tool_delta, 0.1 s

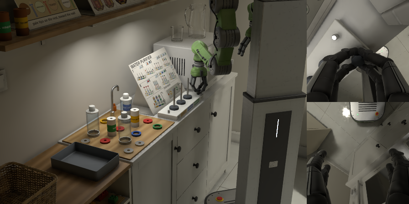R 569 682 2438, 0 100 0, -96 0 -27, 126, tips 18 -74 147, 18 74 147, -18 74 147, -18 -74 147. L 257 893 2375, 0 100 0, 97 0 25, 0, tips 20 6 145, 18 -6 146, -18 -9 145, -18 9 146. Base. Camera 1749, 0 38 93, 100 1 0

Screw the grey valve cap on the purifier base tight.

R500500500500500500500 L499501500500500547500t499493496i500515493m500513494r500484492 B500500500
